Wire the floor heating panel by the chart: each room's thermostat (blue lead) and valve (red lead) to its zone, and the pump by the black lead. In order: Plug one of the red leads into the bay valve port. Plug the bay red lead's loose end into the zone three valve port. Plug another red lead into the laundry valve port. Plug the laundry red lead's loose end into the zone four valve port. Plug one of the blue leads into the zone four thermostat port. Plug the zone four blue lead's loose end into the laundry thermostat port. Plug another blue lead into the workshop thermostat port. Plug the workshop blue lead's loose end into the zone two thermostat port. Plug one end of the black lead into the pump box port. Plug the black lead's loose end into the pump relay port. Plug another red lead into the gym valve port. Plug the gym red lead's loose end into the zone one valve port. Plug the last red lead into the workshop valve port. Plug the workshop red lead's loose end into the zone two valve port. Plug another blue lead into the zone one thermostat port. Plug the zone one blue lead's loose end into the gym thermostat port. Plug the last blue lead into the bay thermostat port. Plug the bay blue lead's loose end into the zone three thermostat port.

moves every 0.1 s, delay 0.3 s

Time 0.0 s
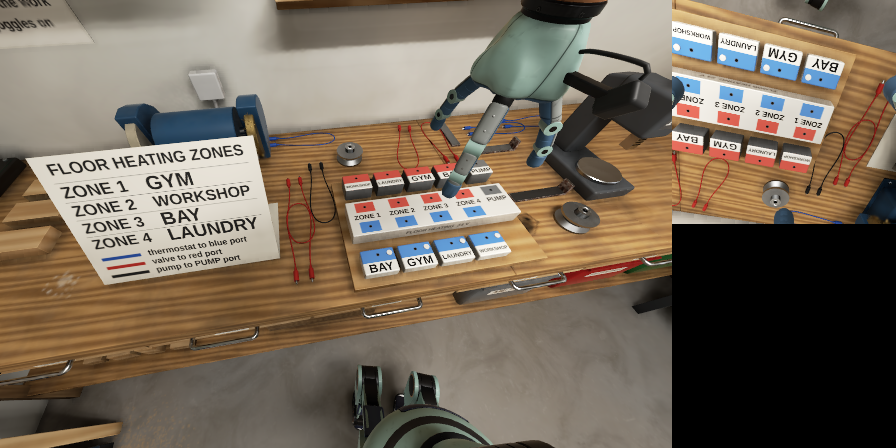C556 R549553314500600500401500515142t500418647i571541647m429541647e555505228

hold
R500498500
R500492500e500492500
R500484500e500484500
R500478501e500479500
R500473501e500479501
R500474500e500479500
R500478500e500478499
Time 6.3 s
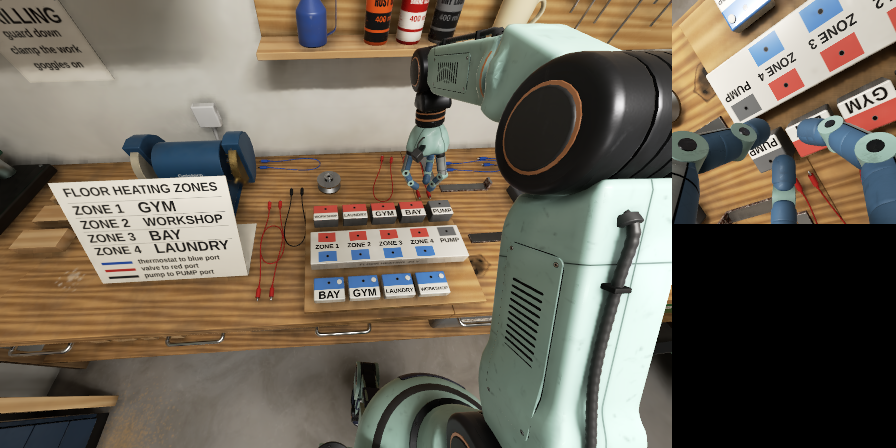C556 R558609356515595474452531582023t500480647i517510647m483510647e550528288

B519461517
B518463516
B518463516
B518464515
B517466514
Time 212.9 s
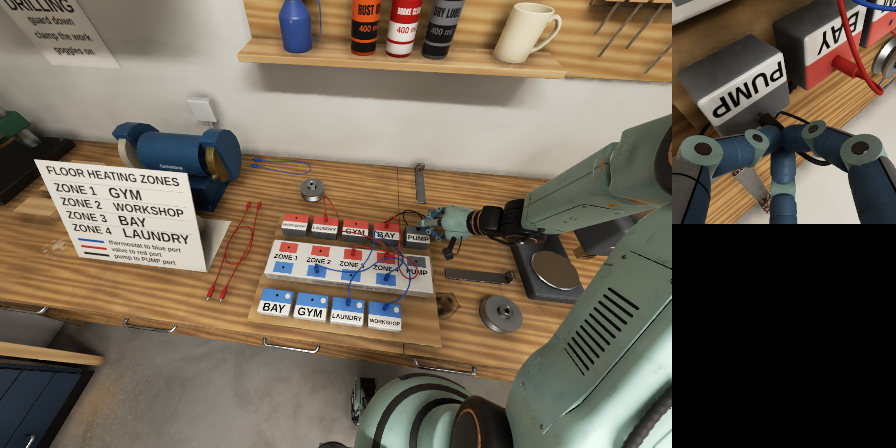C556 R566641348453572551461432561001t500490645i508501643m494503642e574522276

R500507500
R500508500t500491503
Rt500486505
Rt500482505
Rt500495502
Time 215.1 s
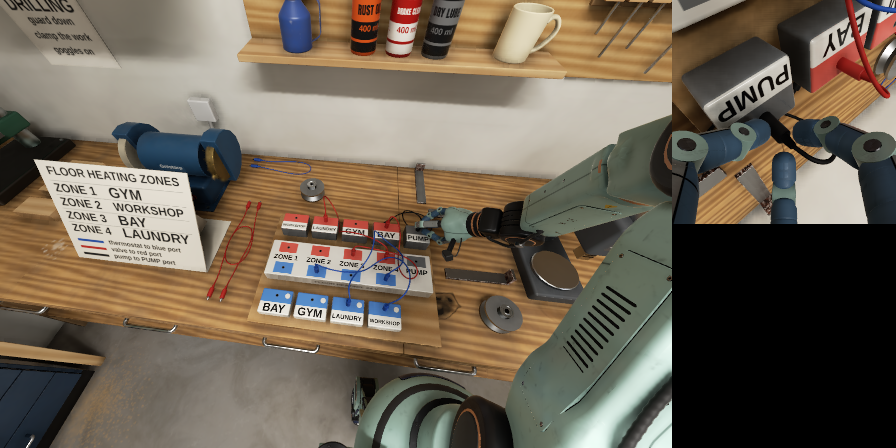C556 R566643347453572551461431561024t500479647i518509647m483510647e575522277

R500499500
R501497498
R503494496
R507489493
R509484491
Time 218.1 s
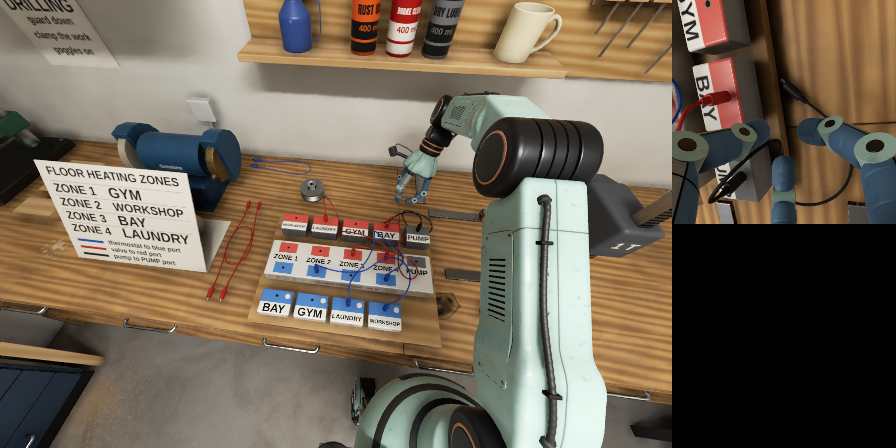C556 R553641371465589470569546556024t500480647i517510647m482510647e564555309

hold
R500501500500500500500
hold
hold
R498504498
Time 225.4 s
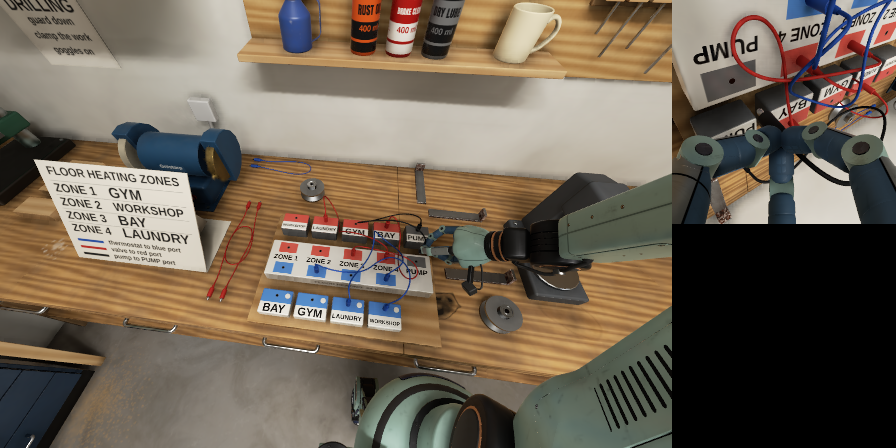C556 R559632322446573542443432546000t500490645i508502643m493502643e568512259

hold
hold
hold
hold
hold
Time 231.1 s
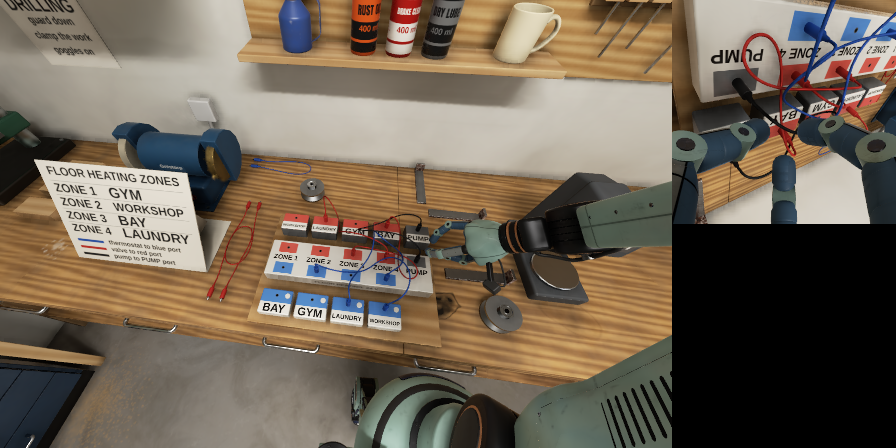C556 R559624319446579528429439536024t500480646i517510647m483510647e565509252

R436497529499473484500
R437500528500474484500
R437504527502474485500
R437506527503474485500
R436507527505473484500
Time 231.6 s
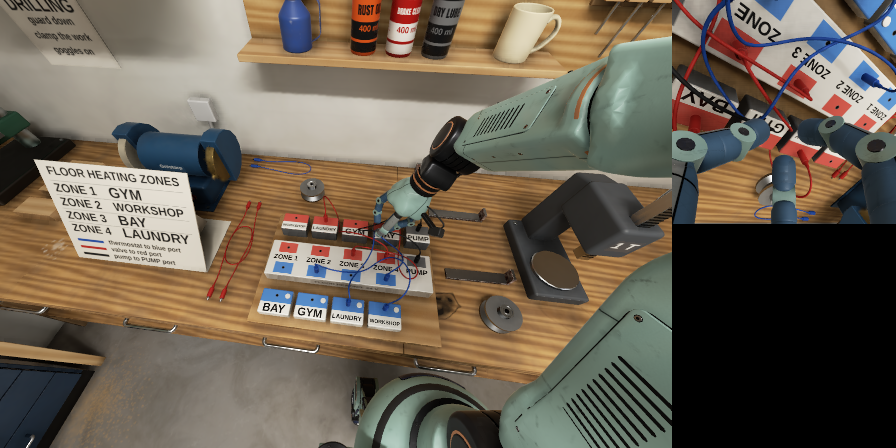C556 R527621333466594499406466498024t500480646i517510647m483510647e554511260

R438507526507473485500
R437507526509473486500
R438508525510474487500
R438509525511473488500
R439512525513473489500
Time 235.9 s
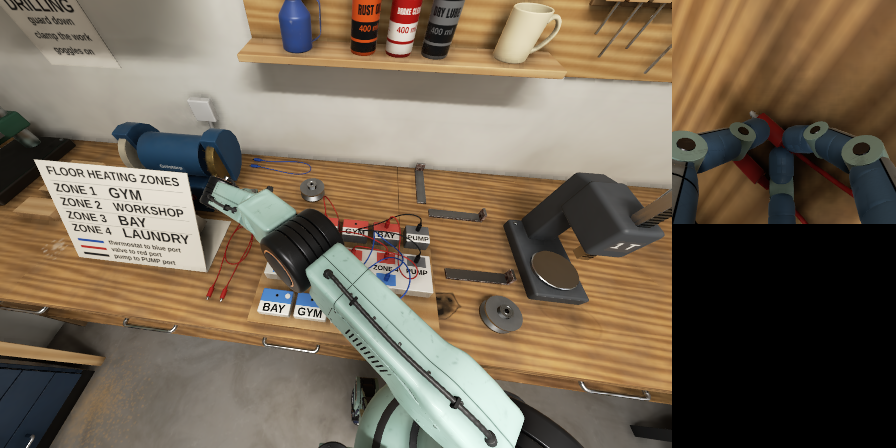C556 R432664382505585552491553416010t500479647i508503644m491503644e488583293

R500480500
R500477500
R500484500
hold
hold
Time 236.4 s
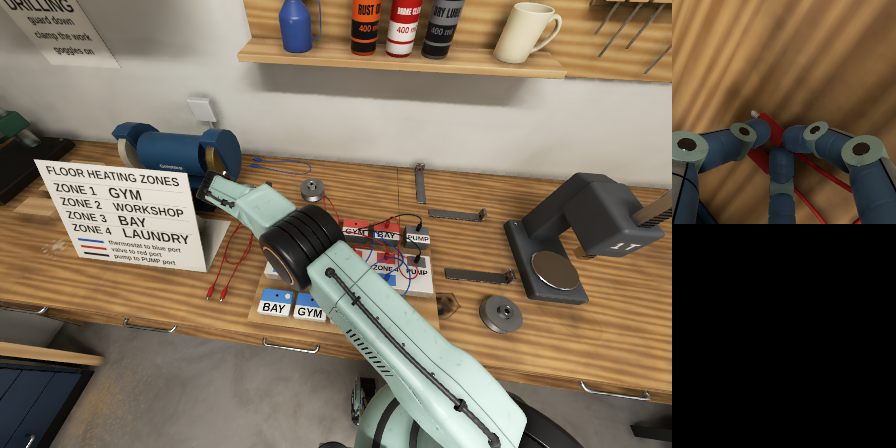C556 R432658382505585552491553416009t500480647i508503644m491503644e489580293

hold
hold
hold
Rt500506500i490496494m511496494
Ri484493489m516493489
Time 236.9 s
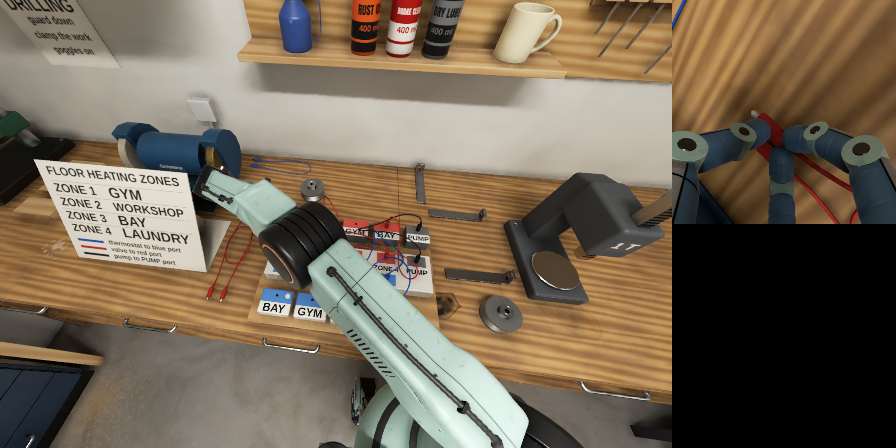C556 R432656382505585552491553415009t500480647i508503644m491503644e489577292

hold
Rt500504500m514496491
Rt500506499
Rt500508497
Rt500509496
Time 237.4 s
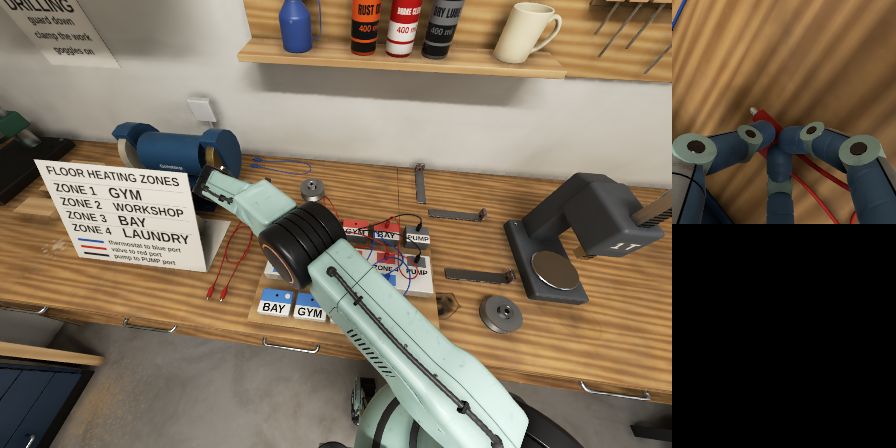C556 R432656382505585552491553415004t500484647i507501643m493500643e489577292

hold
hold
hold
hold
R501496500
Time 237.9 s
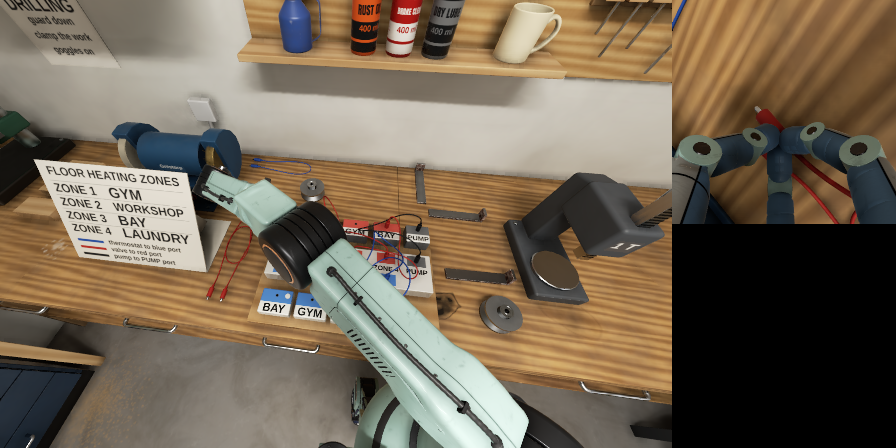C556 R432656382505585552491553415001t500488646i507501643m493501643e489577292

R503492500499501500500
R509486498496502500500
R516480496493504501500
R525472495490506502500
R532468493487508502500
R538466491484509503500
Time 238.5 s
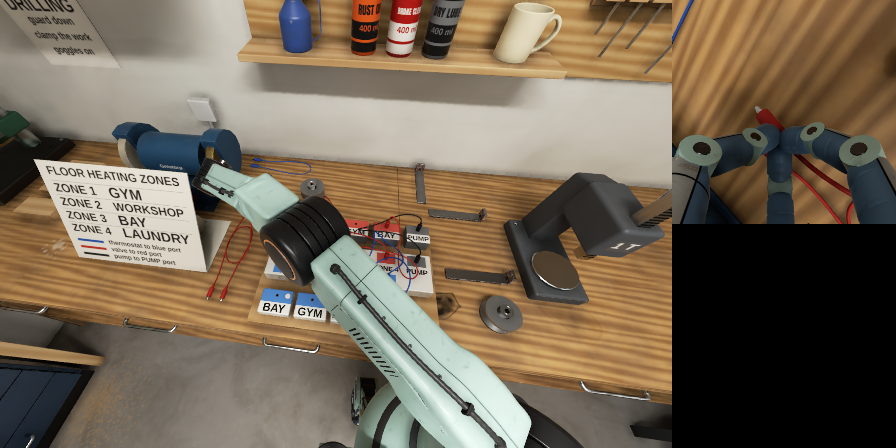C556 R435651381506587549489549414001t500488646i507501643m493501643e490575293

R542467490481510504500
R545469489480512506500
R546473489480512507500
R548475488479512508500
R549478487478513509500
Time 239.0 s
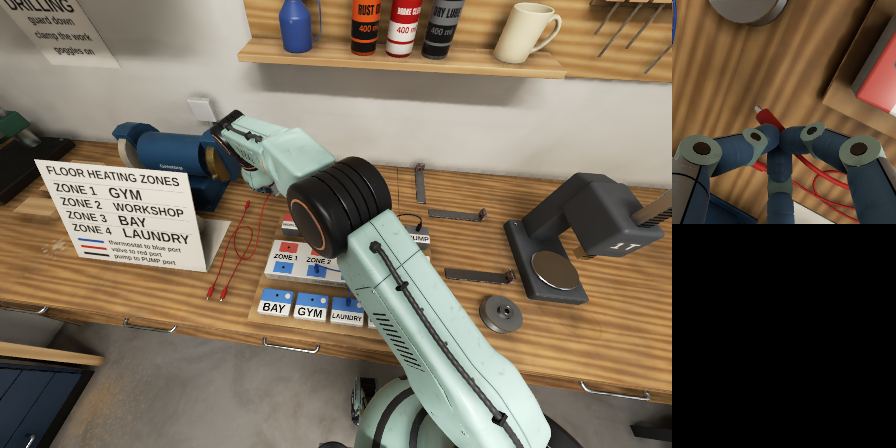C556 R453635376506597523472524407001t500488646i507501643m492501643e502559295

R551479487478513511500
R551480488479513512500
R552483487479513513500
R553489486480513514500
R553496486481514515500
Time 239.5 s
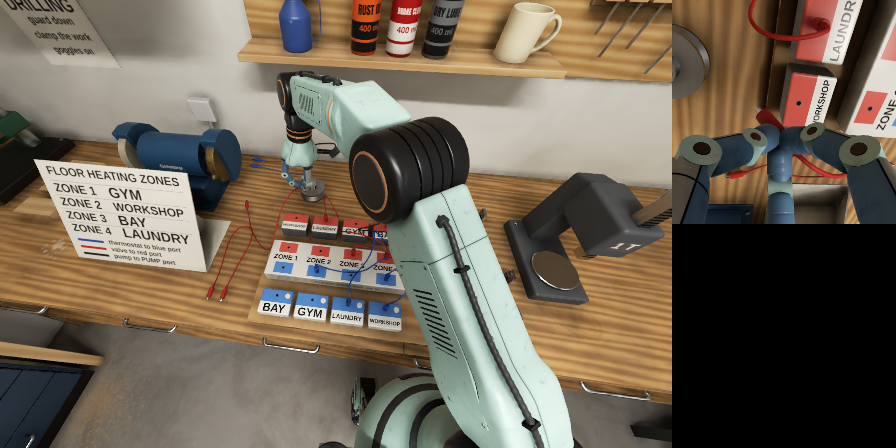C556 R479622368489598487450483415001t500488646i507501643m492501643e521547299

R551503487482513515500
R548512488484512515500
R542520489487511514500
R532525491490508510500
R522526494494505507500
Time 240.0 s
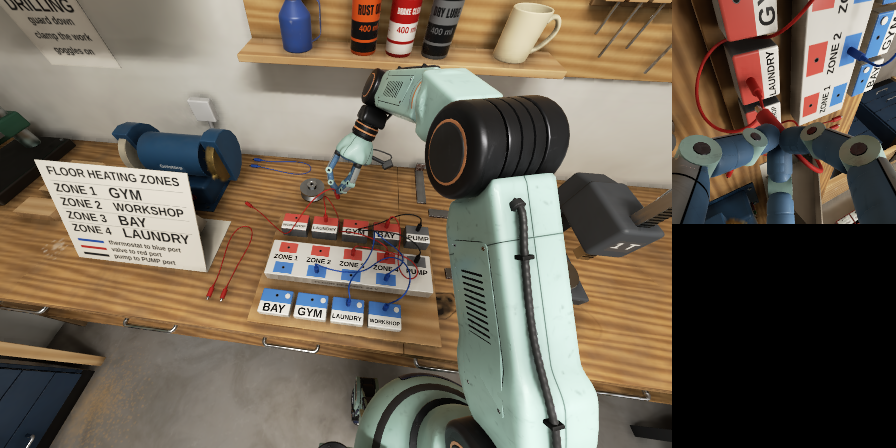C556 R505619360457582462443443441001t500488646i507501643m492501643e542542301

R511525497497503504500
R505523498
R501516499
R500510500
hold
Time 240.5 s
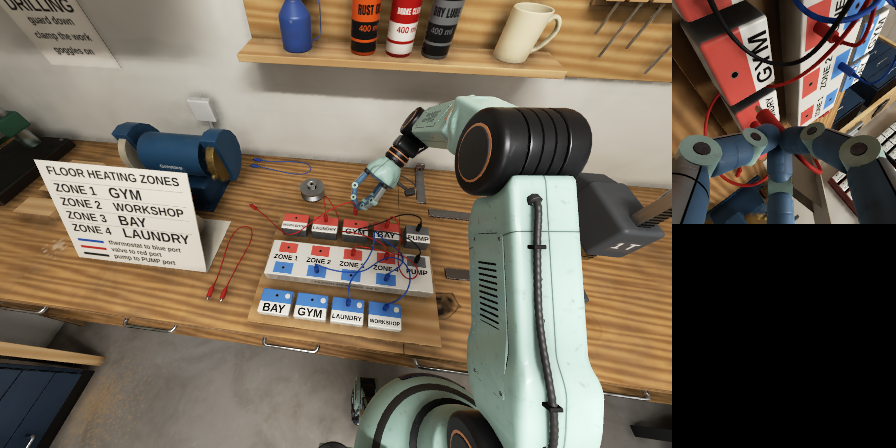C556 R518632356441569459447428455001t500488646i507501643m492501643e555547305

R500502500
hold
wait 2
R500503499
R501506499499500501500
R502509499
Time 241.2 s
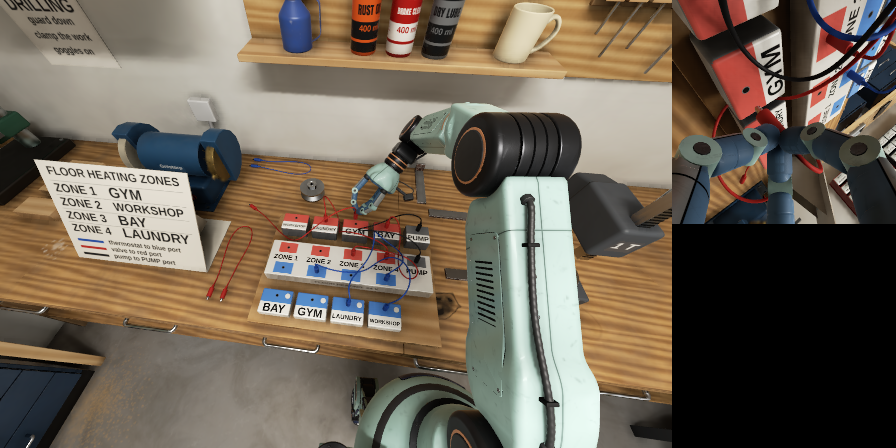C556 R518636356441569459447428455001t500488646i507501643m492501643e555549307

R502510500
R501508500500500501500
R500506500
R500505500
R500504500
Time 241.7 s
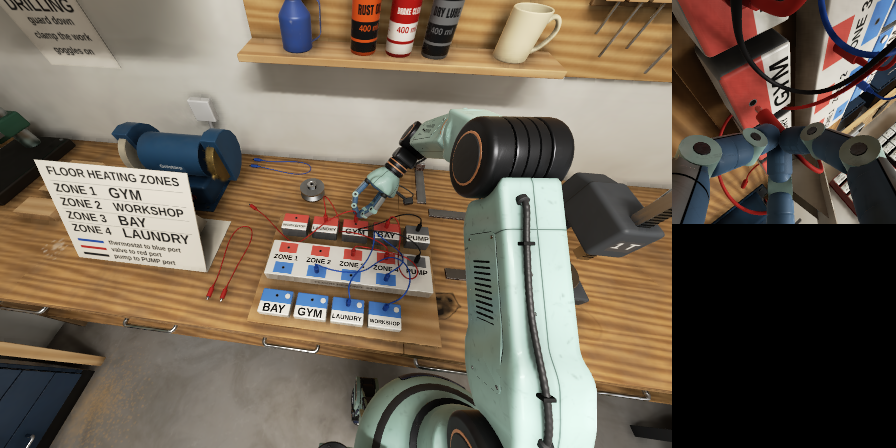C556 R518640356440568458448427456001t500488646i507501643m492501643e555551308

Rt500497501
Rt500495502
Rt500493502
Rt500493502
Rt500496500
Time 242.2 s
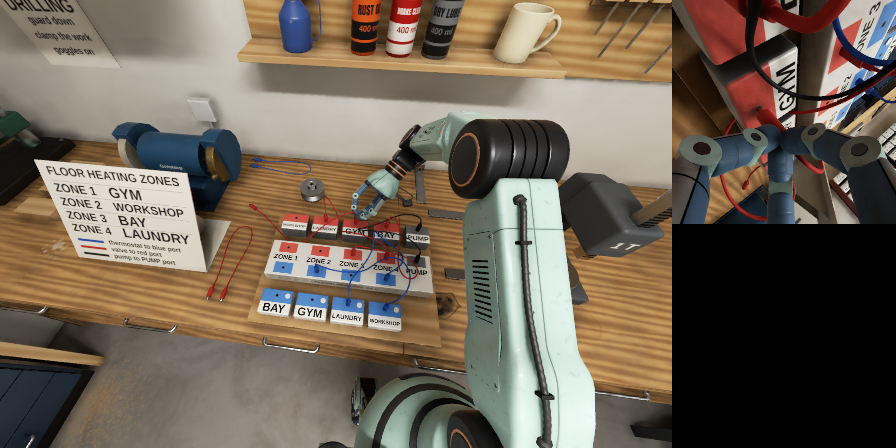C556 R519641356440568458448427456002t500488646i506502643m492501643e555553309

R501503500t500502499
R501505500
R501506500
R501506500
R501507500
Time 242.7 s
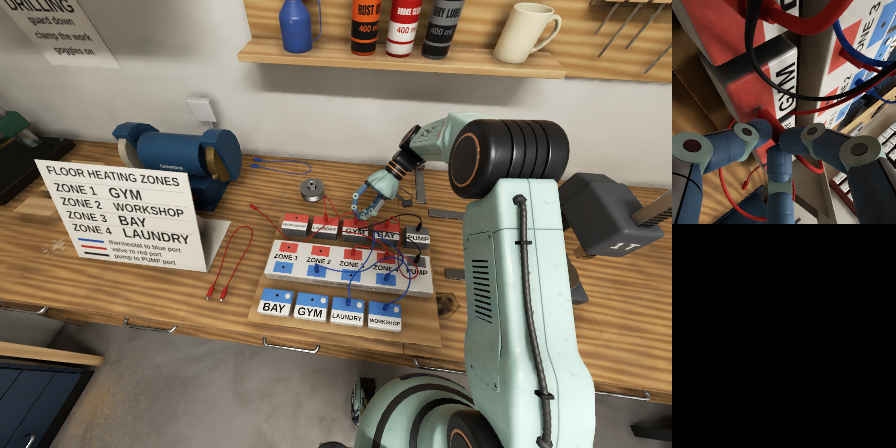C555 R519642356440568458448427456005t500482647i506502643m492501643e556553309

R500508501
R500507501
Rt500502500
hold
hold
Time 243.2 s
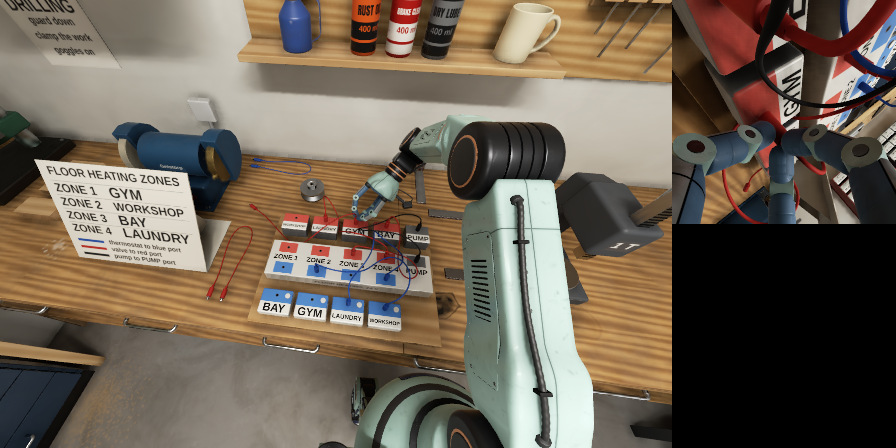C555 R519644356440568458448426456005t500484647i506503643m492502643e556554310

R500501500
R500500500
R500499500
R500498500
hold
hold
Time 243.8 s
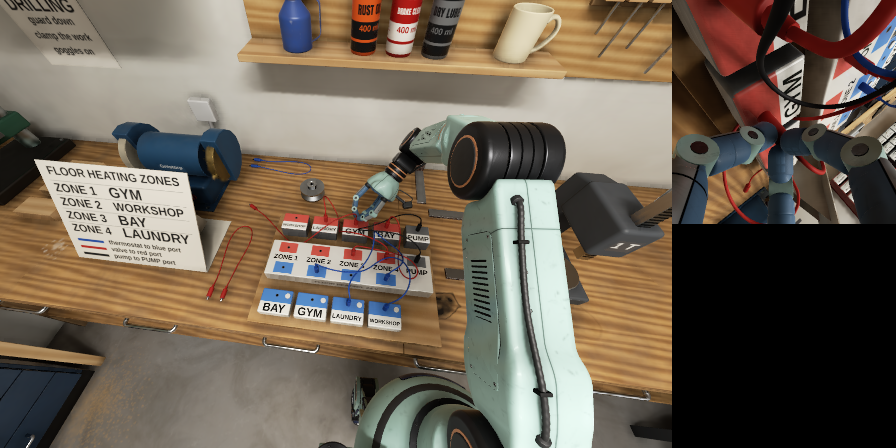C556 R519643356440568458448427456003t500486647i506502643m492501643e556554309

Rt500503498
Rt500504497
Rt500495499i506506503m494508503
Rt500493500i514512505m487512504
Rt500493501i516513506m486514505
Rt500498500i510508503m490509503
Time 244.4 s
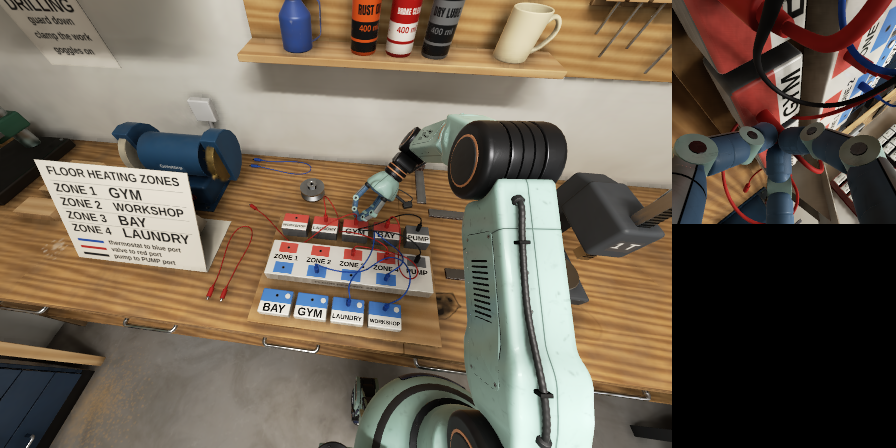C556 R519643356440568458448427456003t500486646i506501642m492500643e556553309

Ri502501500m498501500
Rt500501500i498498499m502498499
Rm503497499
Ri498498500
R502498502
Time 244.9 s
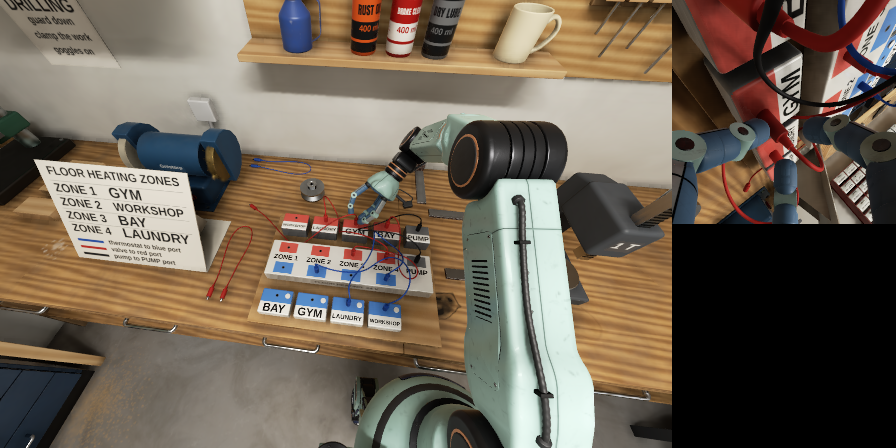C556 R519643356440568458448427456028t500480646i519512647m480512647e556553309

R504494503
R508489506
R512484509
R515479511
R517476513500501500500
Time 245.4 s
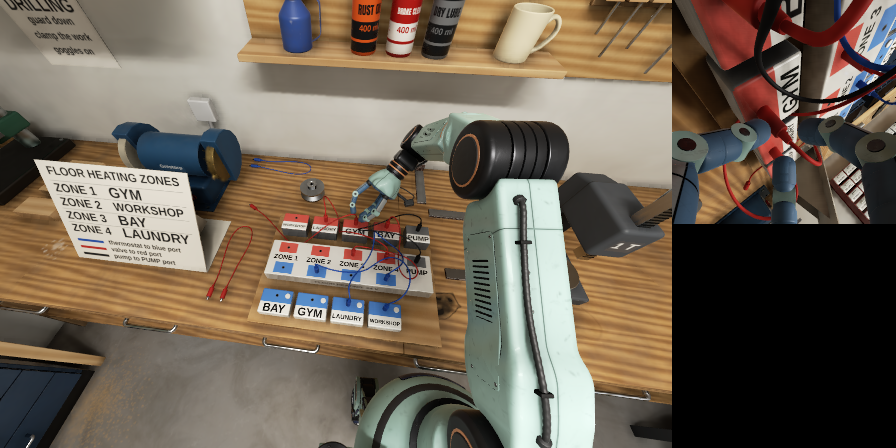C556 R520641357440568458448427456024t500480646i517510647m483510646e556553309

R514476513500504499500
R509477511501509498500
R499480508502517495500
R490483505503524493500
R481485503503531490500
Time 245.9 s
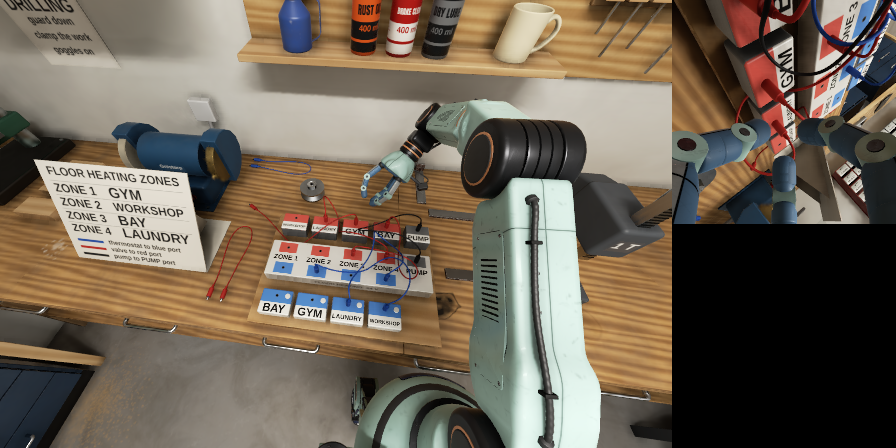C556 R528629363439569461445428458024t500480646i517510647m483510646e560552308

R475487501502536488500
R472489500501539488500
R470490501499540487500
R470493502497540487500
R469495503496540488500
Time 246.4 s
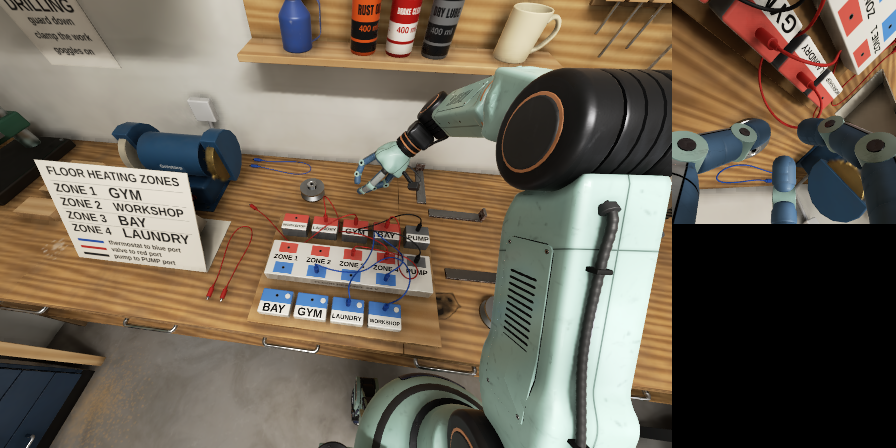C556 R519621366440580497420440493023t500480646i517510647m483510646e556533294

R470499503495538490500
R470503503494538491500
R471506504492538491500
R470508504491538492500
R469510505490540494500
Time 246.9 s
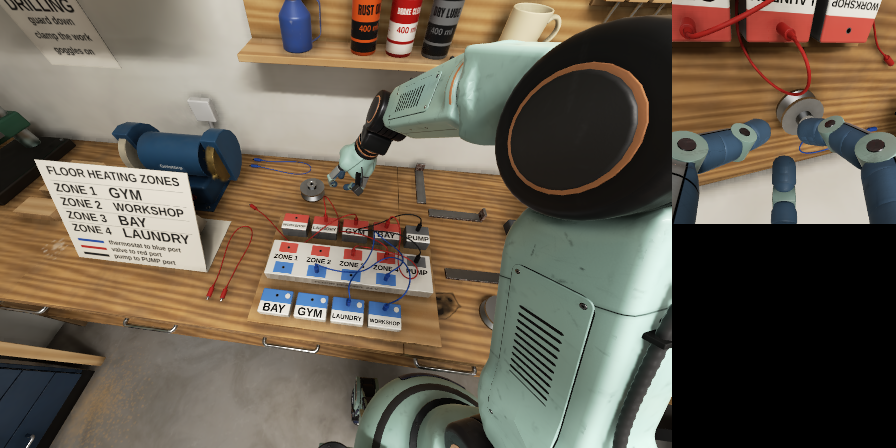C555 R504619369468591525427459555023t500480646i517510647m483510646e544521279

R469511505489541495500
R470511505488541497500
R470511506488541498500
R470511506488540500500
R470512506488540503500
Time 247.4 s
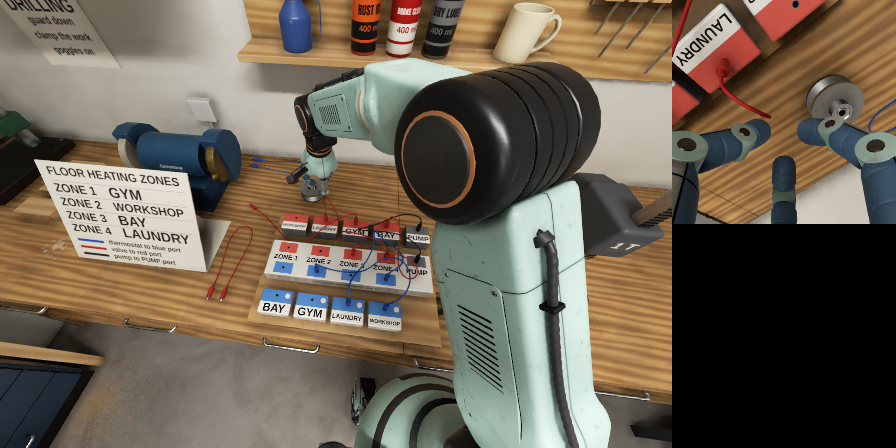C556 R488624371497598519481481596023t500480646i517510647m483510646e529529286

R471511505489540505500
R472511505489540506500
R472511505490540508500
R472512505492540509500
R472511505494541511500
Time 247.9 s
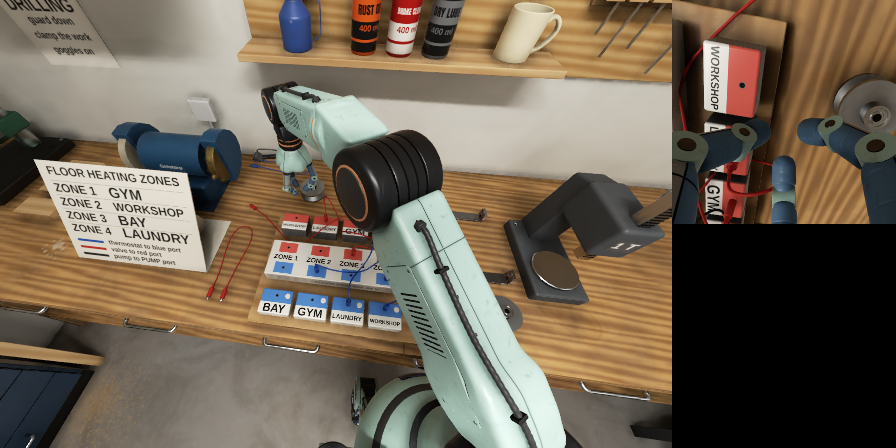C556 R472630373500600497553503585023t500480646i517510647m483510646e516552299

R473511504495540512500
R473511504497540513500
R472512503499541513500
R472512502501541513500
R473511502503540512500
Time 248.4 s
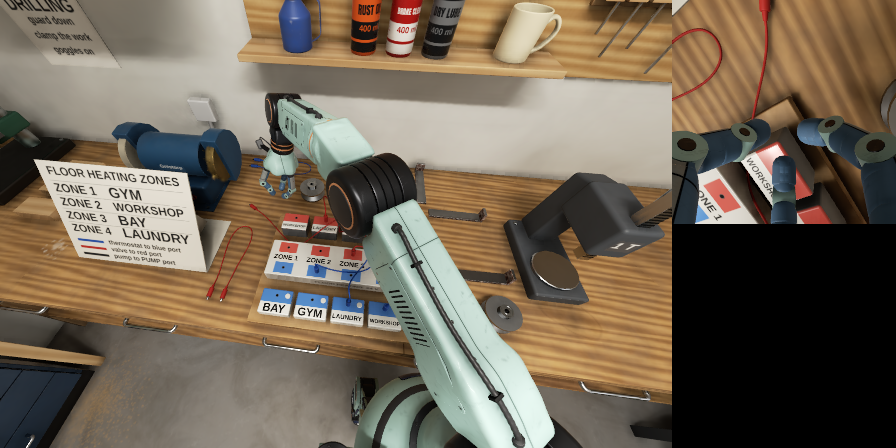C556 R456636375475597492593526525023t500480646i517510647m483510646e513565305

R475513501504537511500
R477515501505532509500
R482516501505525507500
R487515500504517505500
R493513499503511503500
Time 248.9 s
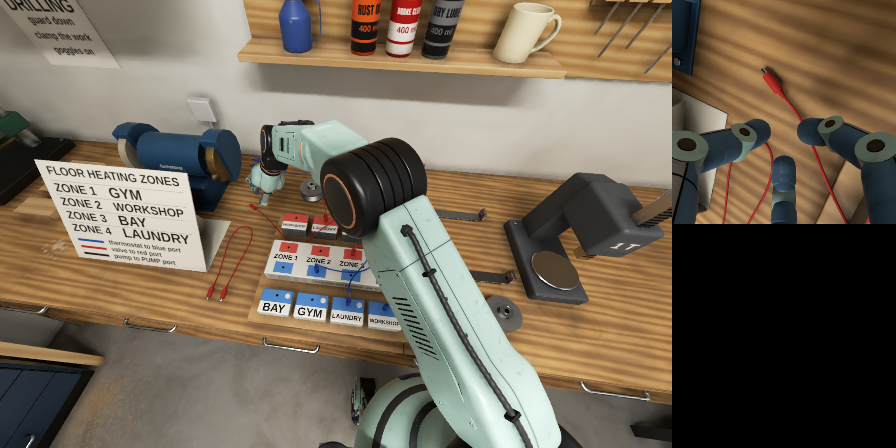C556 R441643378459589520579546460023t500480646i517510647m483510646e512555299

R498510500
R500506500
hold
hold
R497504502
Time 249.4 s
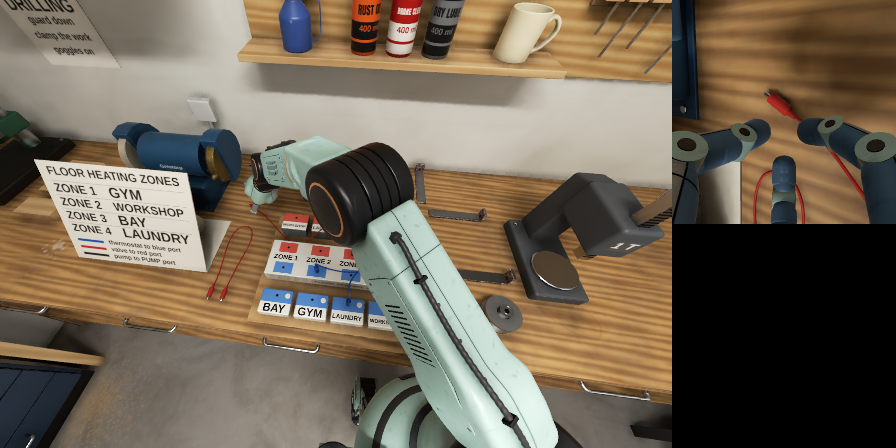C556 R436650378459585533565553446023t500480646i517510647m483510646e508555296

R493510504
R489517507
R486521508501499500500
R488523507
R493520505
